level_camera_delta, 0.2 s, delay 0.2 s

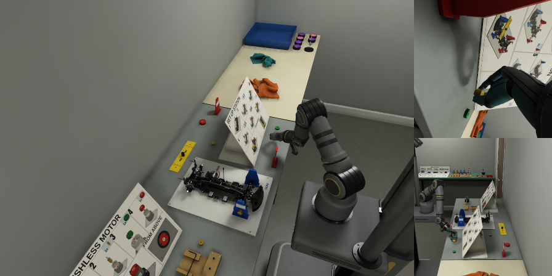R 313 1026 1086, 18 64 75, -97 0 23, 6, tips 13 27 105, 13 53 106, 5 37 56. Base. Camera 1066, -4 68 73, 100 6 0

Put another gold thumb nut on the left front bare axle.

R500491500500500500494t501513496i502487495m500501497 B500500500
